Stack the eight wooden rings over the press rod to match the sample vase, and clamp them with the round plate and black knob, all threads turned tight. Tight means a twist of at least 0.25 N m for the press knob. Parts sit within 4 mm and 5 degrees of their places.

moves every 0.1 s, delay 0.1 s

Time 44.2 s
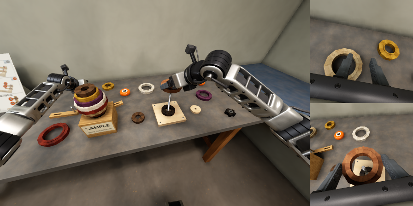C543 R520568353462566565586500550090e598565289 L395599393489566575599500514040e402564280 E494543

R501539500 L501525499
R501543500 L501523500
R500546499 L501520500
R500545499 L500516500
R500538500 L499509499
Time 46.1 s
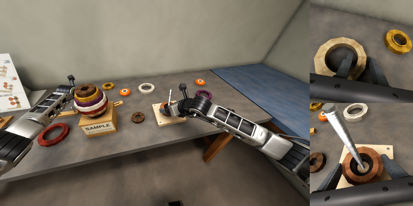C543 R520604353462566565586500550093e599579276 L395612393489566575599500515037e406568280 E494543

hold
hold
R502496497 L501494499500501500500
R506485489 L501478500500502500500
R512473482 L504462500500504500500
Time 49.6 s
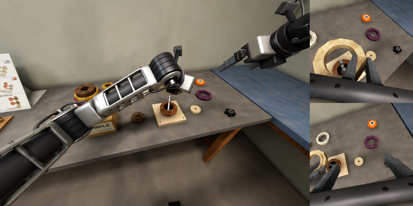C543 R574544341492576564599500512105e622543267 L532567345543566562582500443020e445562295 E494543

hold
hold
L497515502500503500500
L495532504500505500500
L495544504500504500500
L498548502500502500500
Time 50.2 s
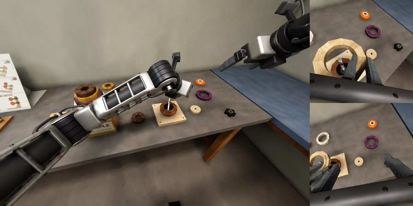C543 R574544341492576564599500512105e622543267 L531574346545566560580500440021e442566293 E494543

L499547500500501500500
L499541499
L499529500
L500518500
L500510500
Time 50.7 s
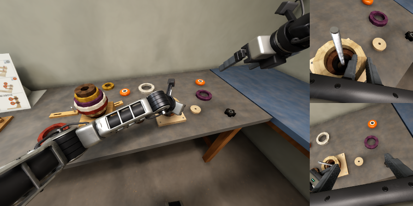C543 R574544341492576564599500512105e622543267 L530596346547566559579500438020e439576287 E494543

L500507500
hold
hold
L500500499500500500512
hold
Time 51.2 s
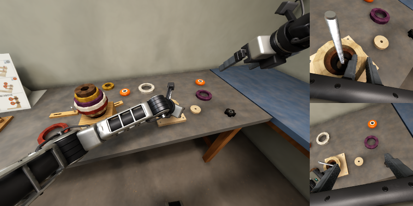C543 R574544341492576564599500512105e622543267 L530600347547566559579500438020e439577286 E494543

L500500500
hold
L500498500
L498486497
L495474492500499500500
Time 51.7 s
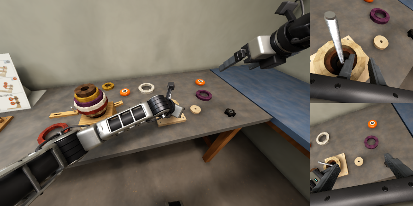C543 R574544341492576564599500512105e622543267 L530599346547566559579500438032e439577286 E494543

L487473480499497500500
L478478468498494501500
L468478468498492501500
L461474475498491501500
L457472482498492501500
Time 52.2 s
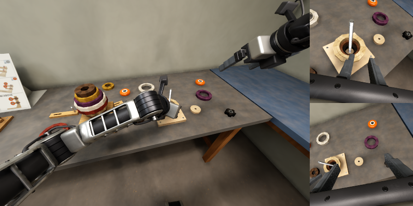C543 R574544341492576564599500512105e622543267 L518584333541567562584499446032e432576286 E494543

L455472487498492500500
L453472489498492500500
L452472489498492501500e468479500
L452474490497493502500e465475499
L451476492497494502500e462473494
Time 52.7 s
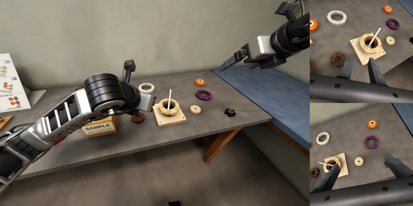C543 R574544341492576564599500512105e622543267 L493569326531569565591498459032e417570285 E494543

L449478493496495501500e459472488
Re501498499 L448479493495495501503e460476482
L448481494495496502500
L447482495495497502500
L446484496494498502500
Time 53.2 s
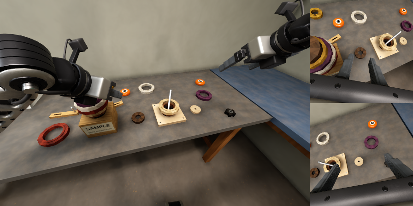C543 R574544341492576564599500512105e623543267 L465557323523575562594498467035e395558277 E494543

L446486497494498502500
L446490497494497502500
L446495497495496502500
L446502497496495501500
L445509497497493501500
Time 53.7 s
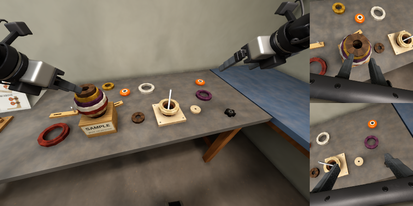C543 R574544341492576564599500512105e623543266 L435552321518582555596498473035e379550258 E494543

L446516497498491502500
L449522497499490502503
L452527497501489501500
L454530497502488501500
L456533497502487501500
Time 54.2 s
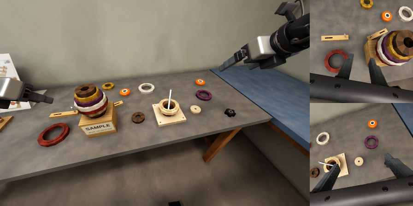C543 R574544341492576564599500512105e623543267 L406564320506583556600499491035e370537230 E494543

L457536497502487500500
L458538496502487500500
L460539496503486501500
L463540496503486501500
L466540496503486501500
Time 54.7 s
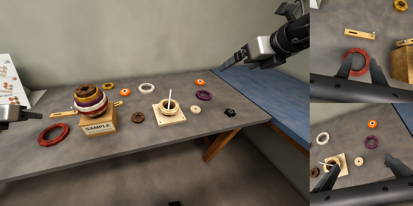C543 R574544341492576564599500512105e623543267 L383584319490580559599500516038e371519219 E494543

L472535497503488500500
L480526498502491500500
L489514499
hold
hold
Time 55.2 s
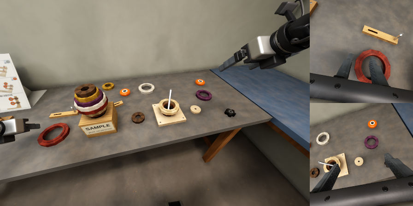C543 R574544341492576564599500512105e623543267 L372598318481578559595500531038e371524221 E494543

hold
hold
L500511500
L501522500
L501526500
L501525500
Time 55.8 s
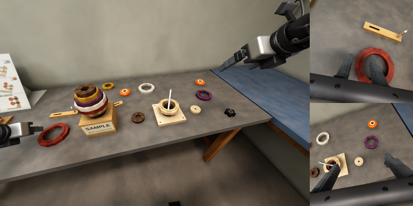C543 R574544341492576564599500512105e623543267 L372604318481578559595500531038e370527222 E494543

L501522500
L500517500
L500509500
L500503500
hold
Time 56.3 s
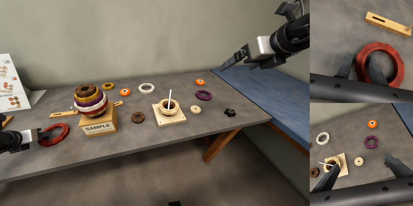C543 R574544341492576564599500512105e623543267 L372613318481578559595500531038e370533224 E494543

L500500500500500500471
hold
hold
hold
L500497500
L500483500
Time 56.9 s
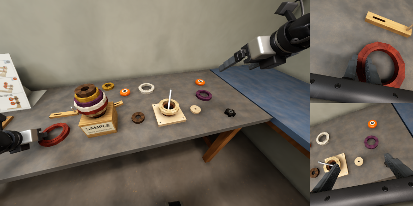C543 R574544341492576564599500512105e623543267 L372613318481578559595500531019e370533224 E494543

L500467500
L502456501500501500500
L504450503500503500500
L507448505500503500500
L510448508500502500500
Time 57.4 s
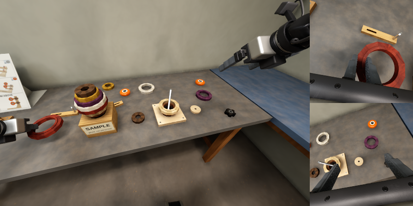C543 R574544341492576564599500512105e623543267 L373595318482578560596500529019e371523220 E494543

L514450511500502500500
L517453514500503500500
L522456518501503500500
L525460520501502499500
L526465522500502499500e501566549
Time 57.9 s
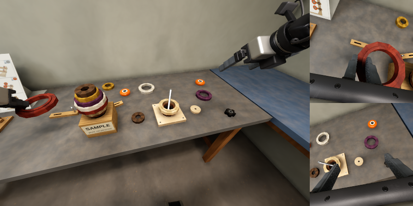C543 R574544341492576564599500512105e623543267 L382568325484578561597500524019e370525222 E494543

L528470524500502500500
L534472527500502501500e514530562
L538475527500503500500
L540476526500504500500
L543480525500506500500
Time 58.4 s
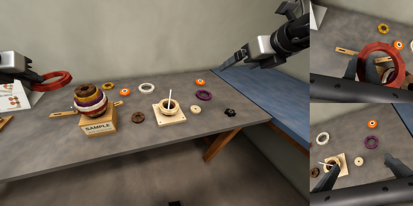C543 R574544341492576564599500512105e623543267 L399550338488578561598500520019e376548252 E494543

L547486522501508500500
L550492517501511500500
L552500512500513500500
L553507508500515500500
L553510508500515499500
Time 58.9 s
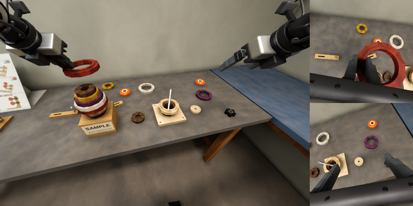C543 R574544341492576564599500512105e623543267 L426544348498578562600500502019e388548274 E494543

L553510509500513499500
L553510511500511500500
L552509512501510500500
L551508513501509499500
L552508513500508499500
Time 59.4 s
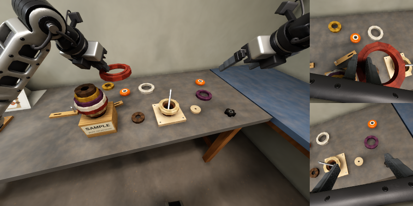C543 R574544341492577564599500512105e623543267 L455550353513578561598501479019e401550285 E494543

L552510512500508500500
L551511511500508500500e533503516
L550514509500508499500e533506513
L550517506500508499500e531507510
L549520504501508500500
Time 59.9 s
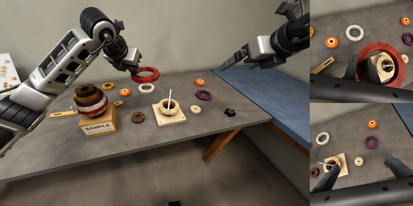C543 R574544341492576564599500512105e623543267 L484556359523578558593500464019e420551295 E494543

L547522502501508500500
L539520501500507499500
L530515500500505499500
L517509500500503500500
hold
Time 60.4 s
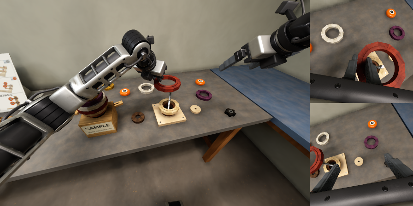C543 R574544341492576564599500512105e623543267 L507566360530578555588500452019e434554297 E494543

hold
hold
L504514498500501499500
L507529496
L505540497
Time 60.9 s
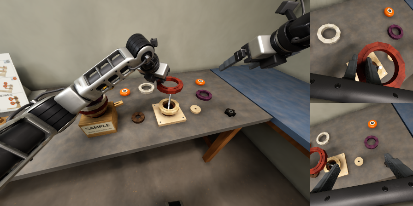C543 R574544341492576564599500512105e623543267 L509569360531578554587500450019e435556297 E494543

L502544498
L500542499
L500534500
L500523500
L500514500
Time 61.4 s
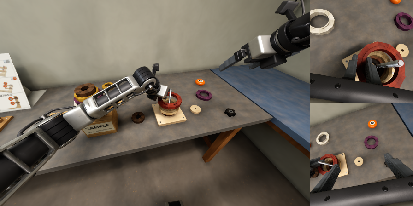C543 R574544341492576564599500512105e623543267 L511591359532578554587500450019e434566292 E494543

L500509500
L500506499
L500503500
hold
hold
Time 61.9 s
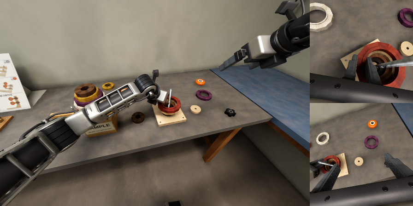C543 R574544341492576564599500512105e623543267 L511596359531578554587500450019e434569291 E494543

R487507507500497500495 L500500500500500500513
R473514514500495500488 L500498500
R463518520501494500500 L498486499
R459520522501493500493 L493472498
R457521521501492500500 L478469499499497501500
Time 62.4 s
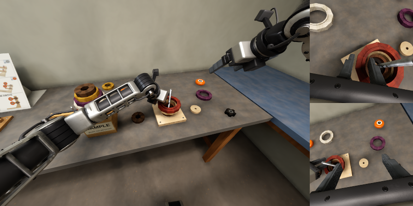C543 R564549347488576564598500518093e617548275 L511593358532578554587500450032e433568292 E494543

R456521522501491501493 L462473502498495501510
R456521522501491501500 L453478503498494501500
R457521522502492500493 L449481505498494501508e472492494
R457521522502492501500 L448485510498496501500e474493493
R457521522501492501493 L449489516497498502509
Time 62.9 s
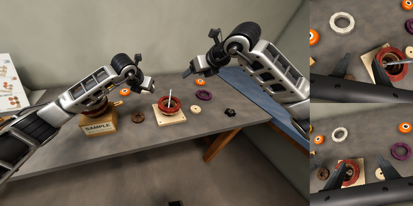C543 R540561359478575562594500534072e603556289 L490579360526580555591500458050e421562291 E494543

R457521522501492500500 L450494522497500502500
R457520522501492501492 L452497526497502501508
R457521522501492501500 L453500528498504501500
R458521522501492501493 L454502528499504501509
R458521522502492501500 L452509524500503500500
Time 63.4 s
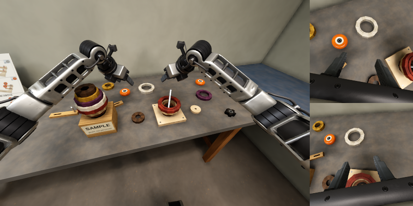C543 R516573372467574559588501548057e585561299 L463576372524583550590500456067e411556289 E494543

R458521522502492501494 L451513519502501499508
R458521521501492501500 L450518513504499499500
R460519520501493501496 L451520509506498498509
R467516517501494500500 L451523505507497497500
R475512513501495500500 L452525503508497497507
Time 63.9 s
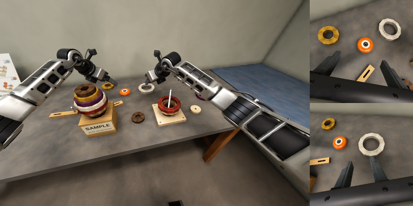C543 R493584384458573554579500561040e565562304 L436584382527580554589500455093e404556285 E494543

R487506508 L453526500508496497500
L455525498508495496505
L463522498507496497500
L472517498505497498500
L485509499503498499500
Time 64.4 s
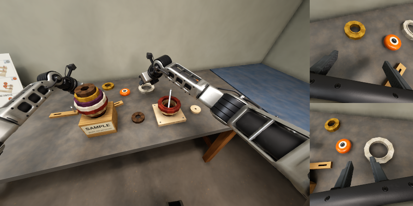C543 R486587388456572553577500564040e558561306 L412598383528570566592500461105e396564274 E494543

hold
hold
hold
B501500500
B509500497
B524500492
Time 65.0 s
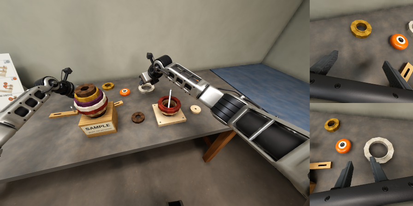C543 R486587388456572553577500564040e558561306 L408600383527568568593500463105e395565273 E494543

B539500488
B549499485
B552499484
B547499485
B536500489
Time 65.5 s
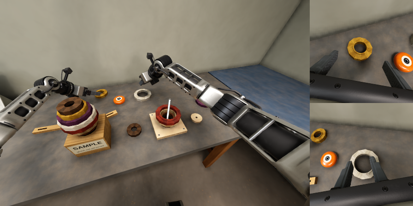C543 R486587388456572553577500564040e558561306 L408600383527568568593500463105e396565273 E494543

B521500494
hold
hold
hold
hold
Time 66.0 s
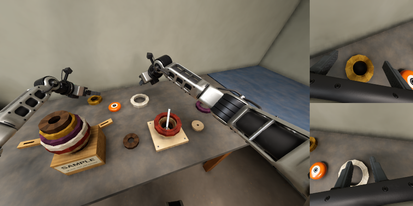C543 R486587388456572553577500564040e558561306 L408600383527568568593500463105e396565273 E494543

hold
hold
R500512499
R501526498
R501535497
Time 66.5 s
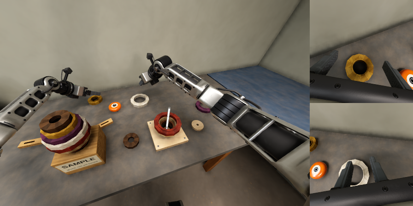C543 R486589388456572553577500564040e558561305 L408600383527568568593500463105e396565273 E494543

R501537497
R501535498500499500500
R501530499
R500524499
R500518499
